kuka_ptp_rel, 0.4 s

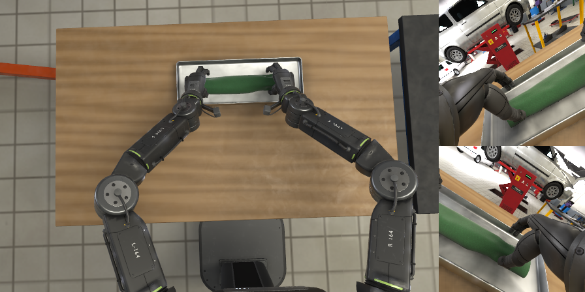R joints 79 21 -111 67 32 -30 94, 691 -74 917, 21 23 -95, 98 0 21, 54, tips 12 6 105, 20 72 105, 5 73 105, -9 34 55, -18 33 50. L joints 81 29 -114 70 33 -26 92, 690 134 916, 20 -22 -95, -98 -1 -21, 53, tips 13 -6 105, 20 -72 106, 5 -72 106, -8 -34 55, -18 -34 49. Torso joints 801. Base. Camera 408 92 1939, 8 0 -100, -3 -100 -1

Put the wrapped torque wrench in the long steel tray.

R: PTP_REL {A1 5.31, A2 11.47, A3 1.67, A4 20.36, A5 -1.52, A6 -8.97, A7 1.33}
R: GRIP(53.0)
L: PTP_REL {A1 6.04, A2 11.52, A3 0.84, A4 19.06, A5 -0.87, A6 -7.82, A7 0.06}
L: GRIP(53.2)
